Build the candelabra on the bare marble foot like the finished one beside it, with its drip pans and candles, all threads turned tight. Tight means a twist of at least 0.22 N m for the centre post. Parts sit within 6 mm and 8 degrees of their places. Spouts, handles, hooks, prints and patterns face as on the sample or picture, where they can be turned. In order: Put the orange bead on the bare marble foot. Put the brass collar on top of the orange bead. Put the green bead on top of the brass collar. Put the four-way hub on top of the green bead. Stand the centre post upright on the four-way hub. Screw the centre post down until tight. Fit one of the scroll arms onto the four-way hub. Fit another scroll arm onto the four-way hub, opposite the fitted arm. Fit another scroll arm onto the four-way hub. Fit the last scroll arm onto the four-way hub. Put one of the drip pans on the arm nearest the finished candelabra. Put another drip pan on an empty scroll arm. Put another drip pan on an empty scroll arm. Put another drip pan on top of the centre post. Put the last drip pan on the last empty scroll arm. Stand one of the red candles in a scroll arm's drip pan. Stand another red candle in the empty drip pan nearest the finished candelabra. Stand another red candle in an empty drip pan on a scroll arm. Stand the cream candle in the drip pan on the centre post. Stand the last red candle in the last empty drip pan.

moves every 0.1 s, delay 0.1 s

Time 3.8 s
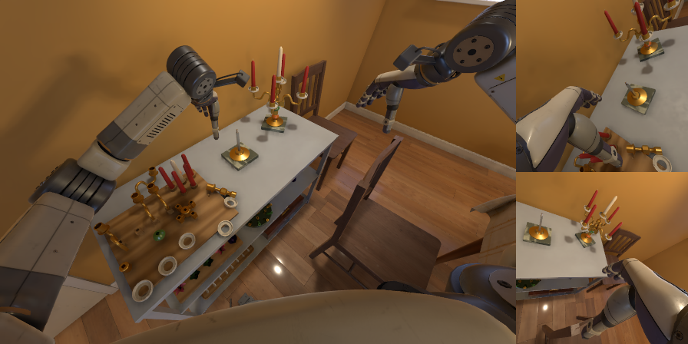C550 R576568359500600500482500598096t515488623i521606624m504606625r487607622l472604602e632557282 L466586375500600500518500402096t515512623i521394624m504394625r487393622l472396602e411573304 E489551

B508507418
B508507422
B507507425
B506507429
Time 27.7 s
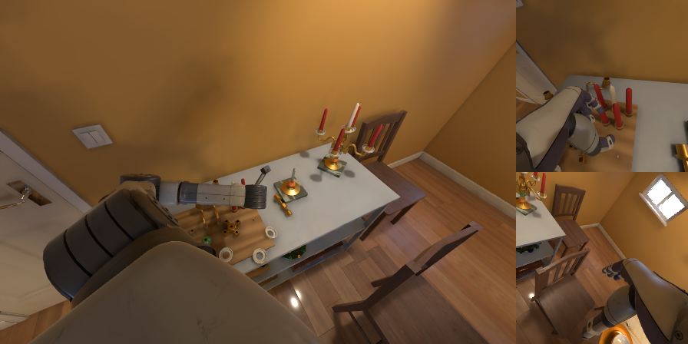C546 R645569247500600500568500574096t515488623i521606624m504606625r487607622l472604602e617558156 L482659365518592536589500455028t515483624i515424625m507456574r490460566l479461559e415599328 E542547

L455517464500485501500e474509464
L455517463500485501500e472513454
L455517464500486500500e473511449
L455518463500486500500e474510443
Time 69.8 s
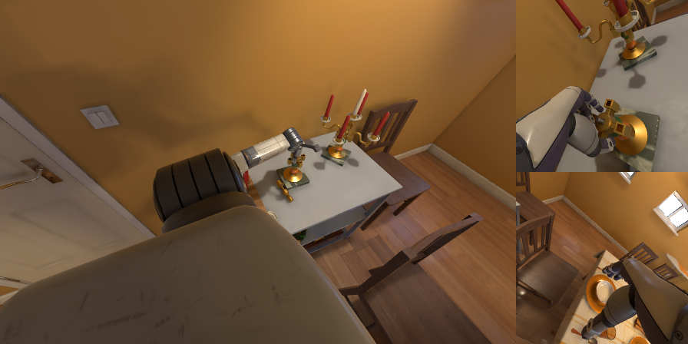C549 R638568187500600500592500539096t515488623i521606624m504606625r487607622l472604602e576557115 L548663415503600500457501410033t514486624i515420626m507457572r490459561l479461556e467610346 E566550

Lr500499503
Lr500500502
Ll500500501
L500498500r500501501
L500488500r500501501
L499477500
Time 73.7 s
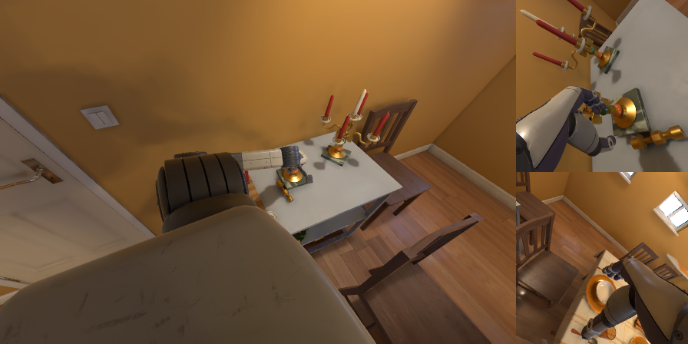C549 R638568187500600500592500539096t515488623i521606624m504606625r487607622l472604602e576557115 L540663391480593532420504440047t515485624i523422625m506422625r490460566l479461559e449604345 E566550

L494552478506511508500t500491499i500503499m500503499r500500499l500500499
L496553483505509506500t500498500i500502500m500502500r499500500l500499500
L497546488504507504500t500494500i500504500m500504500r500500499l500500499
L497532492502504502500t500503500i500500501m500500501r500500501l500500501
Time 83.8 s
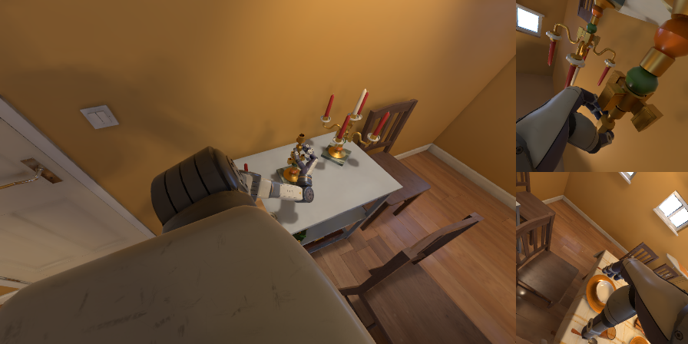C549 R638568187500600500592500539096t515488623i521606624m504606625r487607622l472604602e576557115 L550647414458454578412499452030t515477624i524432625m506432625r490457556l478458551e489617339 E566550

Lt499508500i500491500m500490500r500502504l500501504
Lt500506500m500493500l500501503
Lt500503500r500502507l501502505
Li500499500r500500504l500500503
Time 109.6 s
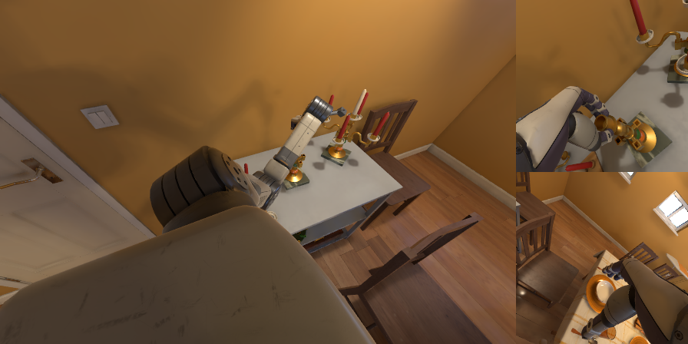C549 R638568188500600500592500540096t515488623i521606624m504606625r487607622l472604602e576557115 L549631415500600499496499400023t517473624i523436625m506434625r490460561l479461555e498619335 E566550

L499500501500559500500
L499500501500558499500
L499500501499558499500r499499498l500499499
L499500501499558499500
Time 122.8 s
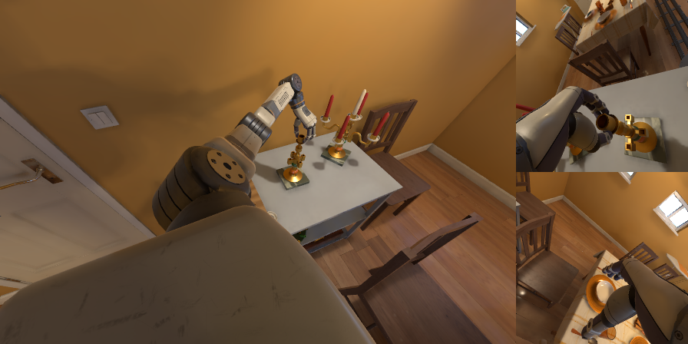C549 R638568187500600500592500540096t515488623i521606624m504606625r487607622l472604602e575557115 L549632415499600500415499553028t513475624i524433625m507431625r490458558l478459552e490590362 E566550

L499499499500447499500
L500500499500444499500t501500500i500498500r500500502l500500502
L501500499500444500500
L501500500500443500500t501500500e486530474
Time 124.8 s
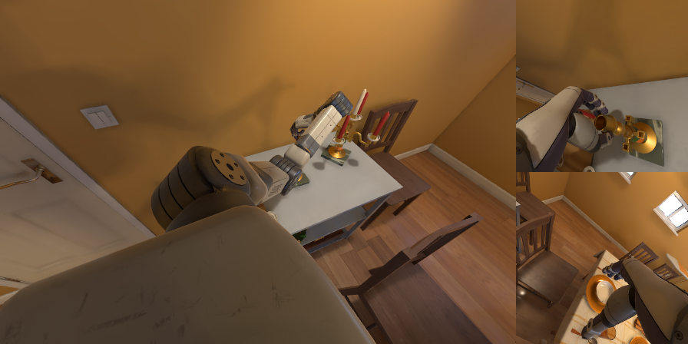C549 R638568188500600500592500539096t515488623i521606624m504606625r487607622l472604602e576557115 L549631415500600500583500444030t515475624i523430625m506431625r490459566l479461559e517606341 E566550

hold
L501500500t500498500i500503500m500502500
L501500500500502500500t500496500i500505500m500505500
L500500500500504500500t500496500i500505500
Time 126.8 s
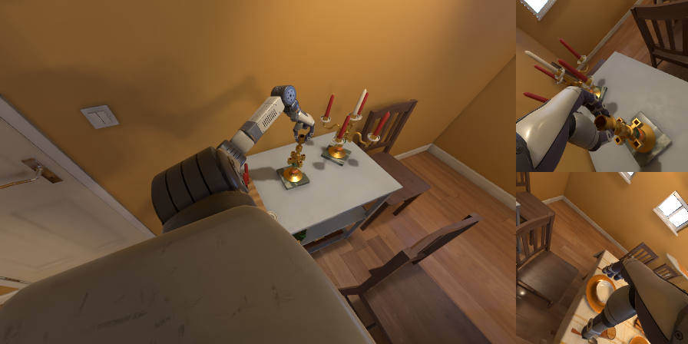C549 R638568188500600500592500539096t515488623i521606624m504606625r487607622l472604602e576557116 L549631415499600500400499505023t517473624i523436625m506434625r490458558l478459552e478600356 E566550

L501500502499556499500
L501500502499547499500
L501499501499539500500
L501499500500534500500
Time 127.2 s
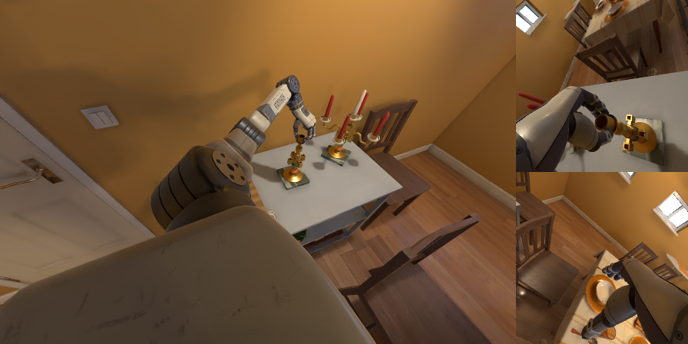C549 R638568188500600500592500539096t515488623i521606624m504606625r487607622l472604602e576557115 L549632415500600500424500565023t516473624i524435625m506435625r490458558l478459552e494585364 E566550

L500499500500526500500
hold
L500499500499504501500
hold
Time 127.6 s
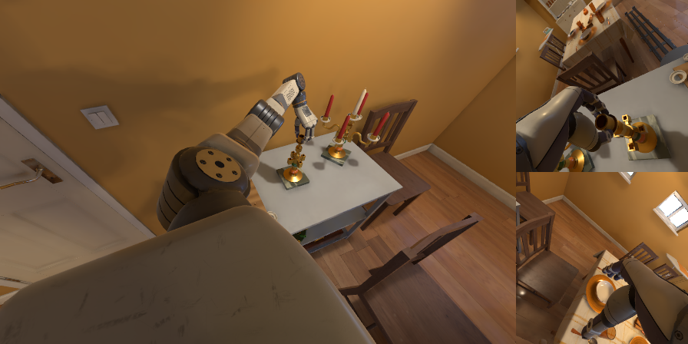C549 R638568188500600500592500539096t515488623i521606624m504606625r487607622l472604602e575557115 L549632415500600500441500581023t515473624i524435625m506435625r490458558l478459552e504576366 E566550

hold
Lt498494499i500503500m500501500
Lr500500501l501501501
hold
L500499500
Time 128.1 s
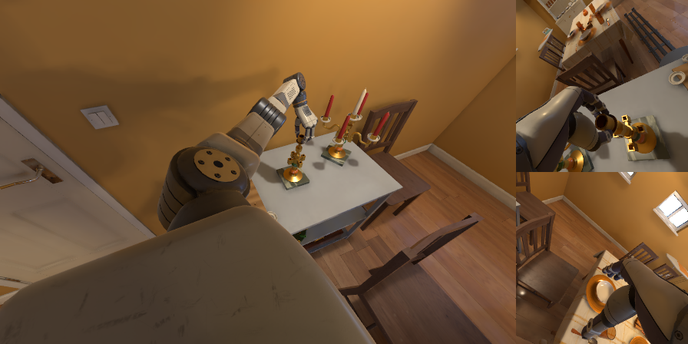C549 R638568188500600500592500540096t515488623i521606624m504606625r487607622l472604602e576557115 L549632415500600499441500581023t515473624i524435626m506435625r490458558l479459553e505575366 E566550

hold
hold
L500499500500497500500t499496499i500502499
L500499500501493500500t500499500i500501500m500501500
L500500500501481500500t500501500i500499500m500499500
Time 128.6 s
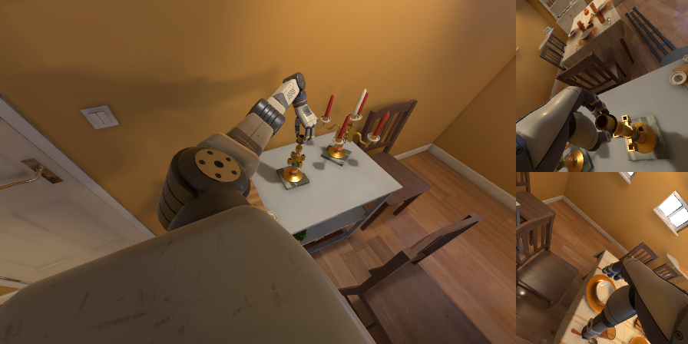C549 R638568187500600500592500539096t515488623i521606624m504606625r487607622l472604602e575557115 L548631415499600500438500578024t514473624i524434626m506434626r490458559l479460553e502578365 E566550

L500500500500469500500t500504500i500496500m500496500
L499500499500460500500
L499499500500453499500
L500499499500448499500t501500500r500500502l500500502
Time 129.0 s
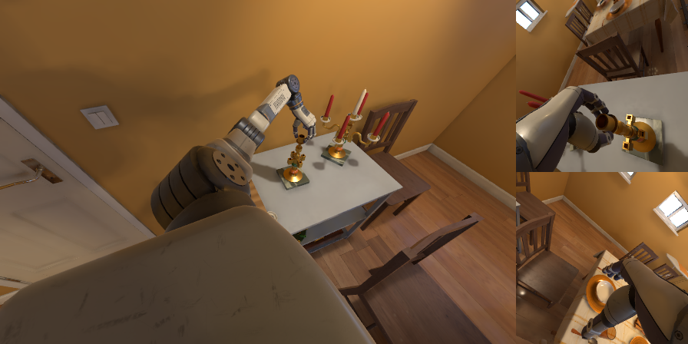C549 R638568187500600500592500540096t515488623i521606624m504606625r487607622l472604602e576557115 L549631415499600500408499539031t514477625i524431626m506431626r490458559l479460553e485593361 E566550

L501500499500445499500i499500500e462535476
L501500499500445500500
L501500499500444500500r500500502l500500502e483529475
L501500499500444500500
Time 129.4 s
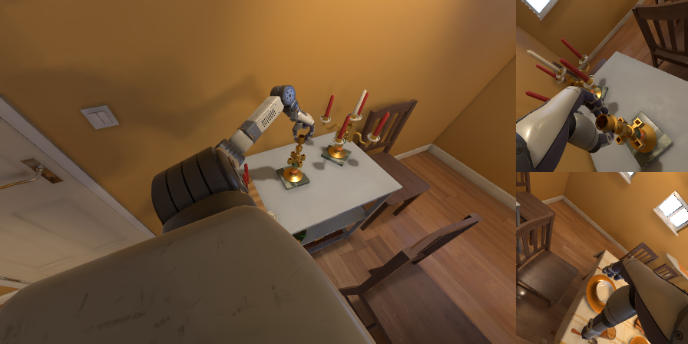C549 R638568187500600500592500539096t515488623i521606624m504606625r487607622l472604602e576557115 L549631415499600500406499467031t515476625i523431626m506430626r490458561l478460555e473605352 E566550

L501501499500444500500r500500502
L501500500500444500500r500500502l500500502
L501500500500444500500e530518483
L501500500500444500500r500500502
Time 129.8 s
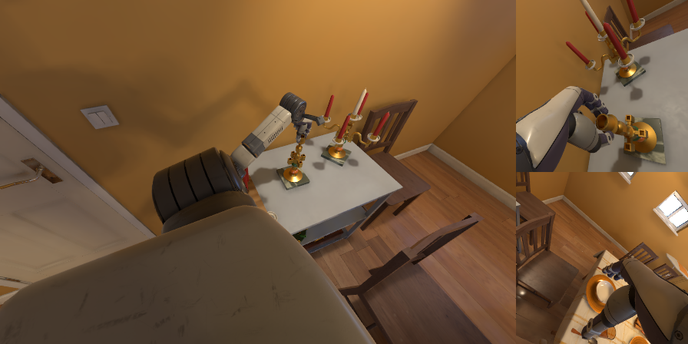C549 R638568187500600500592500539096t515488623i521606624m504606625r487607622l472604602e576557115 L548631415500600500454500411031t515476625i523431626m506430626r490458564l478460558e478613345 E566550

L502500499500445501500
L502501499500444501500r500501501l500501501
L502501500500444501500r500501501
L501501500499443501500l501501501
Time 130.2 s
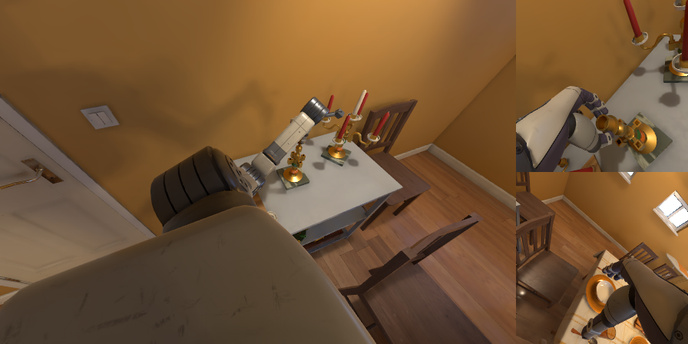C549 R638568188500600500592500539096t515488623i521606624m504606625r487607622l472604602e576557115 L548631415501600500528500404031t515476625i523431626m506430626r490459565l478460559e496615341 E566550

L501500499499444501500r500501501
L502499499499450501500t500499500
L502499499499470502500
L501499499499488501500
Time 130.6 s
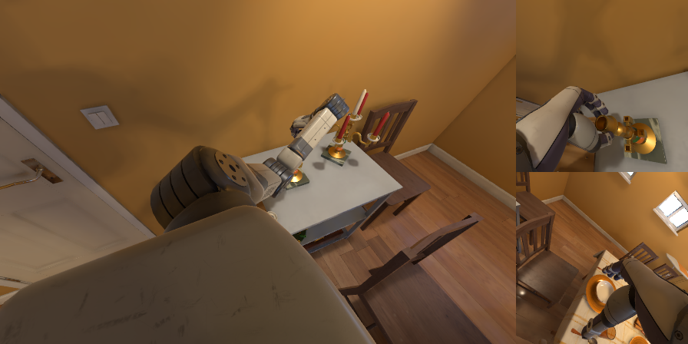C549 R638568188500600500592500539096t515488623i521606624m504606625r487607622l472604602e575557115 L548631415500600500579500439031t515476625i523431626m506430626r490460566l479461559e514608341 E566550

hold
hold
hold
hold
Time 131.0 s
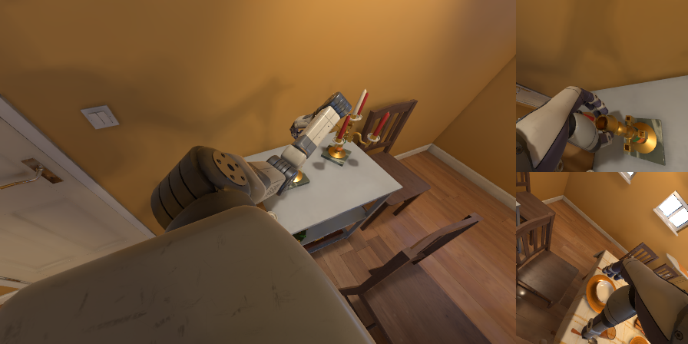C549 R638568188500600500592500539096t515488623i521606624m504606625r487607622l472604602e576557115 L549631415500600500580500440030t515476625i523431626m506430626r490460566l479461559e515607341 E566550

L501501500
L501501500
L500501500
hold
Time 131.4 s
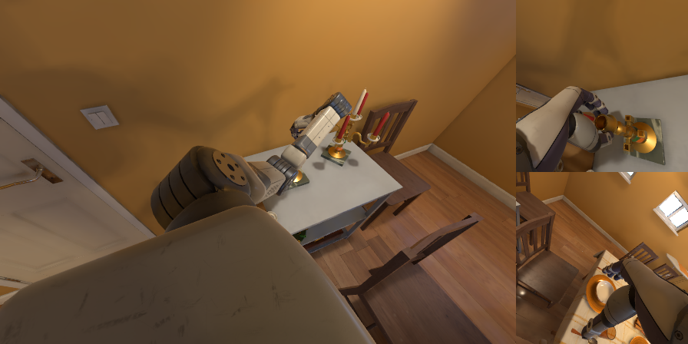C549 R638568187500600500592500539096t515488623i521606624m504606625r487607622l472604602e575557115 L549631415500600500580500440030t515476625i523431626m506430626r490460566l479461559e515607341 E566550

hold
hold
Lt500494500i500506500m500506500
L500500500500502500500
L500500500500504500500t500494500i500506500m500506500
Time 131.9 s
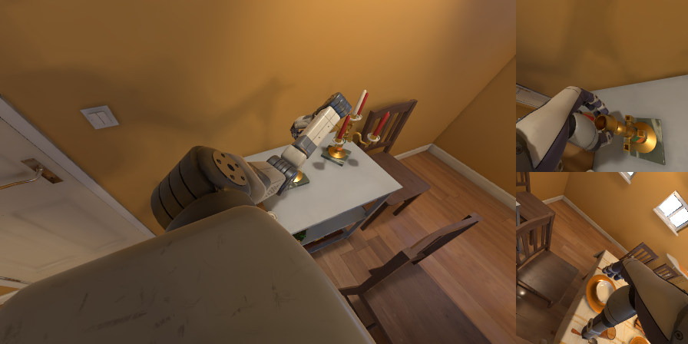C549 R638568187500600500592500539096t515488623i521606624m504606625r487607622l472604602e575557115 L549632415500600500579500439025t515474625i524434626m506434626r490460566l479461559e514607341 E566550

L500500500500509500500t500497499i500502499m500502499e489505502
L500500500500525500500t500492498i500504499m500504498r500500498l500500499
L500501500500542500500t500491497i499504498r500500497l500500497
L500500500500553500500t499491498i499505499m500505498
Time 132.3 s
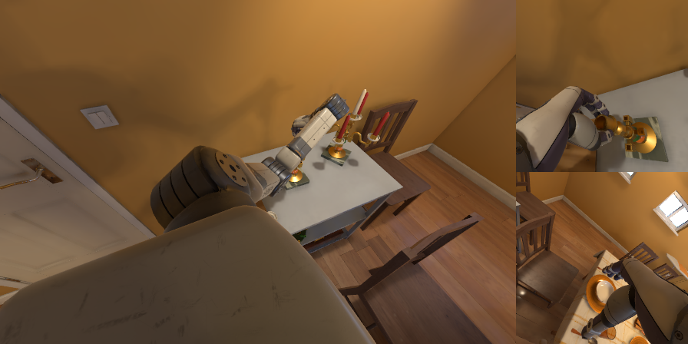C549 R638568188500600500592500540096t515488623i521606624m504606625r487607622l472604602e575557115 L549631415500600500557500418023t516473625i524435626m506435626r490460564l479461558e505612341 E566550

L500500500500555500500r500500497l501500497
L500500500500555499500r500500497
L500500500500555499500i500504499r500500497l501499498e448500507
L500500501500556499500r500500497l500500498
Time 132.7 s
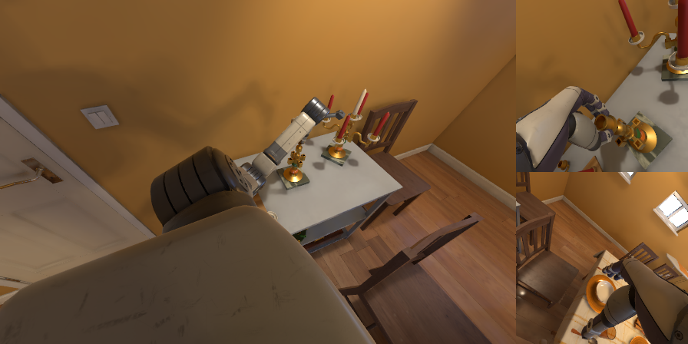C549 R638568188500600500592500540096t515488623i521606624m504606625r487607622l472604602e576557115 L549632415499600500487500401022t516473625i524436626m506435625r490460561l479461555e486615342 E566550

L500500501500556499500
L500500501499555499500r500499498l500499498
L500500501499555499500
L500500501499556499500e490477520
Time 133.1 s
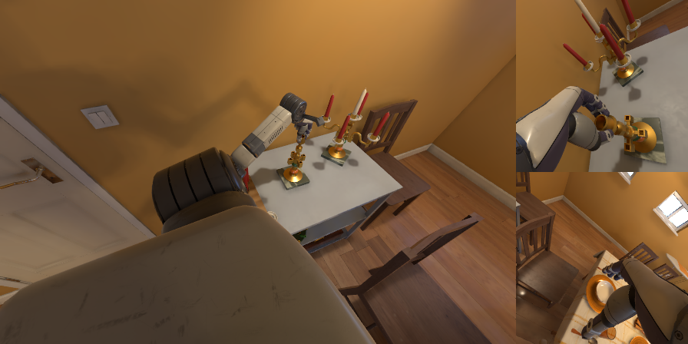C549 R638568188500600500592500539096t515488623i521606624m504606625r487607622l472604602e576557115 L549632415499600500422499437022t516473625i524436625m506435625r491459558l479460553e473609348 E566550

L500500501499556499500i499503499m500504499r499499499
L500500501499555499500
L500500501500555499500
L500500501500555499500
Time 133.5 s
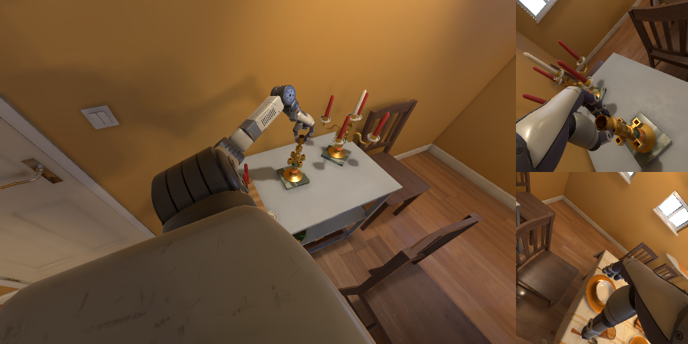C549 R638568187500600500592500539096t515488623i521606624m504606625r487607622l472604602e576557115 L549632415499600500400499506022t516473625i524436625m506435626r490459558l479459552e476599357 E566550

L501500501500555500500
L501500501499548500500
L501499501499539500500
L501500501499534500500
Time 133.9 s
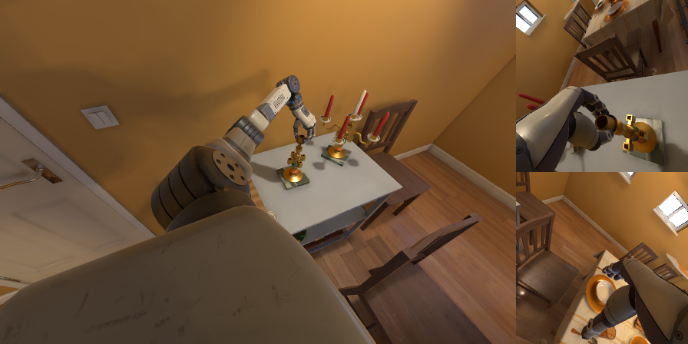C549 R638568188500600500592500539096t515488623i521606624m504606625r487607622l472604602e576557115 L549632415500600500424500565022t517473625i524435625m506436626r490459558l479459552e493585364 E566550

L500499500500525500500
L500499499500514501500t497492498i499505499m500503499r500499499
hold
L500499500
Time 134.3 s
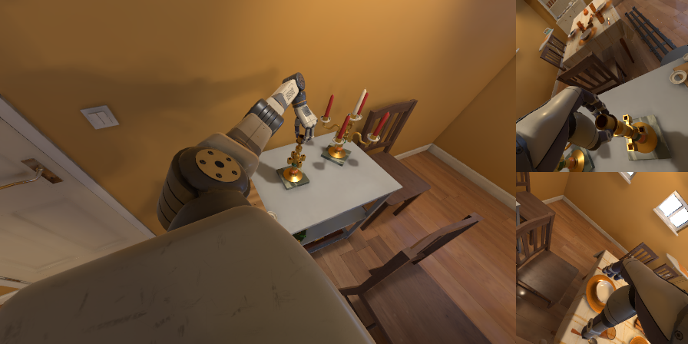C549 R638568188500600500592500540096t515488623i521606624m504606625r487607622l472604602e575557115 L548632415500600500441500581022t516473625i524435626m506436626r490458557l479459552e503576366 E566550

hold
hold
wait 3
L500498500
hold
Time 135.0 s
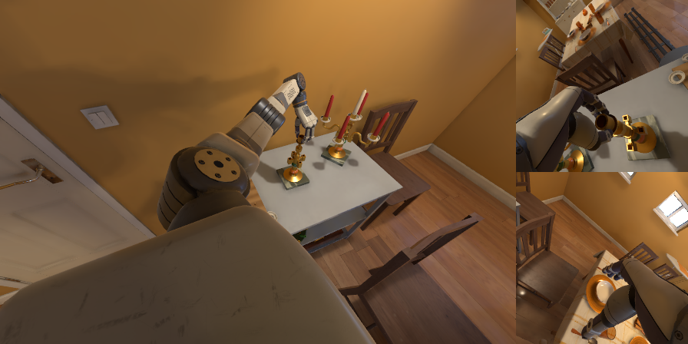C549 R638568187500600500592500539096t515488623i521606624m504606625r487607622l472604602e576557115 L549632415500600500441500581022t515473625i524435626m506435626r490458557l479459552e504575366 E566550

hold
hold
L500499500500497500500t499496499i500502499m500502499
L500499500500492500500t500501500i500499500m500499500
L500499500500480500500t500502500i500498500m500498500
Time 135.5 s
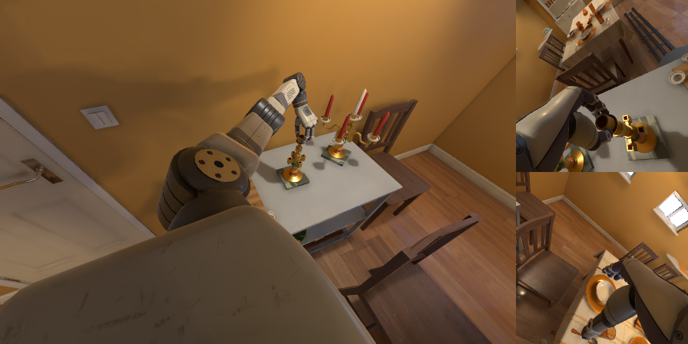C549 R638568187500600500592500539096t515488623i521606624m504606625r487607622l472604602e575557115 L549632415500600500439500579023t515473625i524434626m506435626r490458557l479459552e501578365 E566550

L500500500500469500500t500504500i500496500m500496500
L499500500500461500500m500496500
L499500499500453500500m500497500r500500501l500500501
L499500499500445500500t500500499r500501504l500500503e449539478
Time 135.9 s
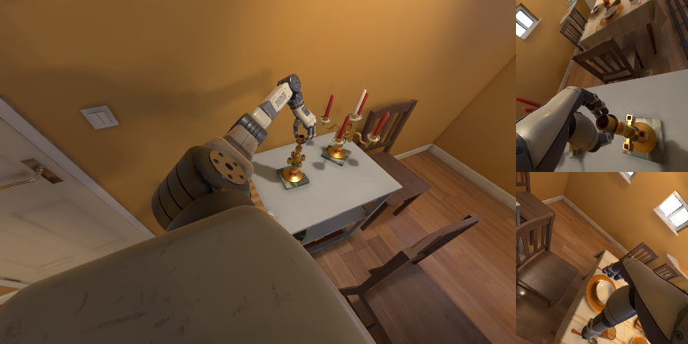C549 R638568187500600500592500540096t515488623i521606624m504606625r487607622l472604602e576557115 L549631415499600500412499547031t515477625i524430626m506431626r490458557l479459552e484592362 E566550

L500500499500441499500t500499500l500501503
L501500499500440499500
L501499499500440500500r500500502l500500502e481527476
L501500499500440500500i500501500r500500502l500500502
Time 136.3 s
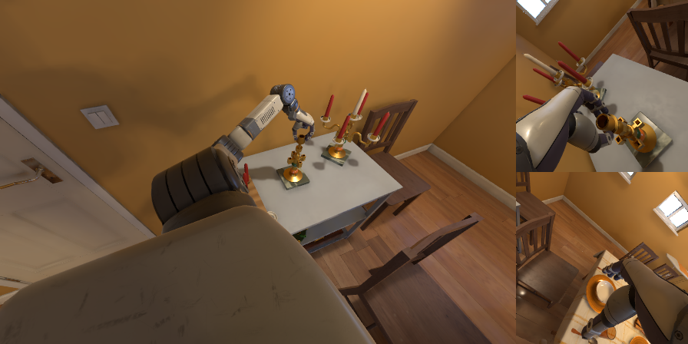C549 R638568188500600500592500539096t515488623i521606624m504606625r487607622l472604602e576557115 L549631415500600500404499471031t515476625i524430626m506430626r490459561l478460555e470604353 E566550

L501500500500439500500r500500502
L502501500501439500500r500500502l500500502
L502501500500440501500r500500502
L502500499500439501500r500500502
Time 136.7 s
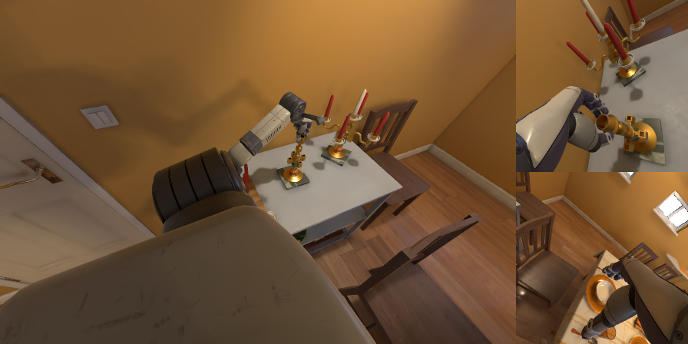C549 R638568188500600500592500539096t515488623i521606624m504606625r487607622l472604602e576557115 L549631415501600500465500406030t515476625i524431626m506430626r490459564l478460558e477612346 E566550

L501500500500439501500
L501501499500439501500r500501501l501501501
L502500499499440501500r500501501
L502500499499443501500
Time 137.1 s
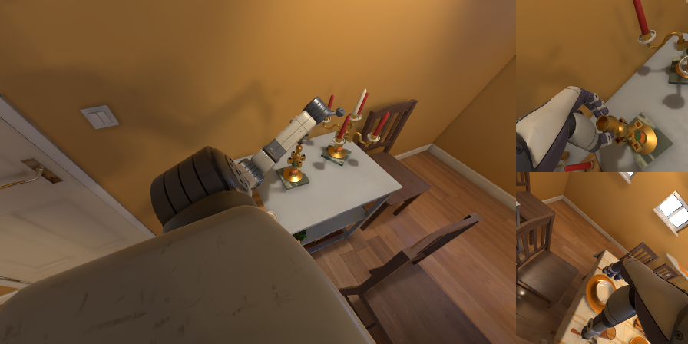C549 R638568188500600500592500539096t515488623i521606624m504606625r487607622l472604602e576557116 L548631415501600500535500406031t515476625i524431626m506430626r490460566l478461559e498612343 E566550

L502499499499462502500
hold
hold
L499500499500500500500
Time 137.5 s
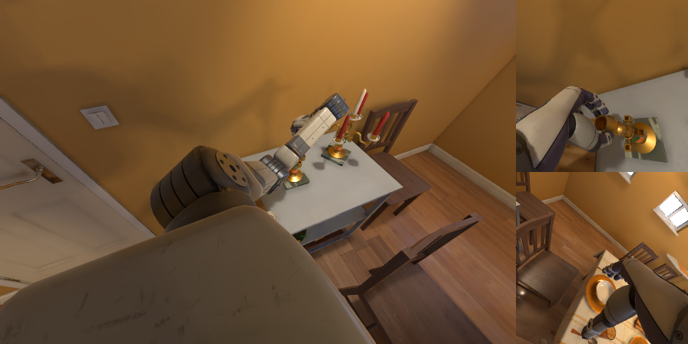C549 R638568188500600500592500540096t515488623i521606624m504606625r487607622l472604602e575557115 L548631415500600500571500430031t515476625i524431626m506430626r490460566l479461559e508608343 E566550

hold
hold
Lt500494500i500506500m500506500
L501500500500502500500
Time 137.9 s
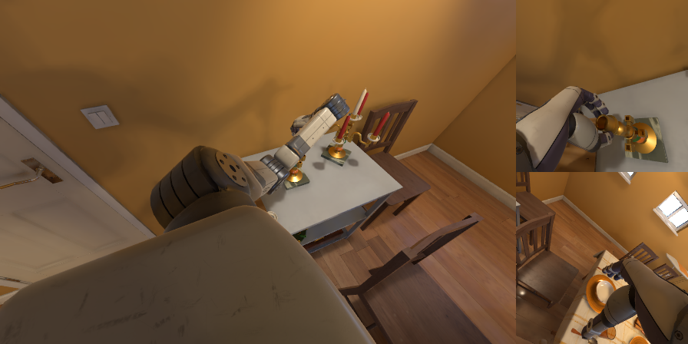C549 R638568188500600500592500539096t515488623i521606624m504606625r487607622l472604602e576557115 L549631415500600500571500430030t515476625i524431626m506430626r490460566l479461559e509609343 E566550

L500500500500504500500t500494500i499506500m500506500
L500500500500509500500t500497499i499502499m500502499
L500500500499527500500t501492498i499504499m500504498r500500498l500500499
L500500500499546500500t501491498r500500497l500500497
